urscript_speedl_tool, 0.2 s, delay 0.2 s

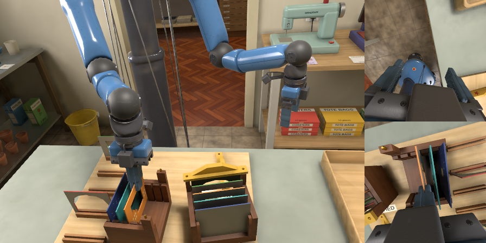R -177 525 494, -4 98 -20, -98 -1 18, 1. L 313 554 785, 0 100 0, -56 0 -83, 94. Base. Camera 675, -6 57 82, 99 11 0

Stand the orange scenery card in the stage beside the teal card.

speedl(in_tool([0.001, -0.001, 0.009, 0.00, 0.00, 0.00]), a=5) # right
rq_move(254) # right
speedl(in_tool([0.000, 0.000, 0.000, 0.00, 0.00, 0.00]), a=5) # left
rq_move(0) # left
set_base([0.000, 0.000, 0.00])
